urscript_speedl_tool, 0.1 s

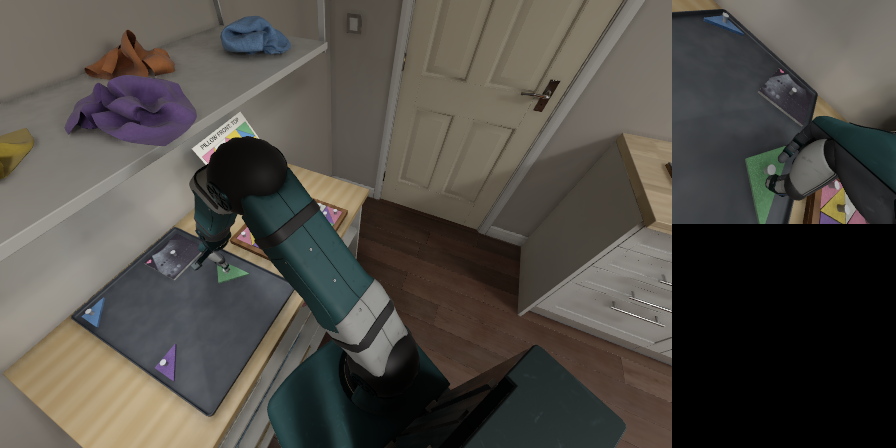R -353 715 441, 19 98 -10, -79 21 57, 12, tips 15 28 125, 15 66 125, 7 44 73. Base. Camera 769, 0 76 65, 100 0 0

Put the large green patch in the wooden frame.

speedl(in_tool([-0.006, 0.003, 0.004, 0.01, 0.52, 0.78]), a=5)
rq_move(223)
set_thumb([0.000, 0.000, 0.000])
set_index([0.000, 0.000, 0.000])
set_middle([0.000, 0.000, 0.000])
set_base([0.000, 0.000, 0.00])
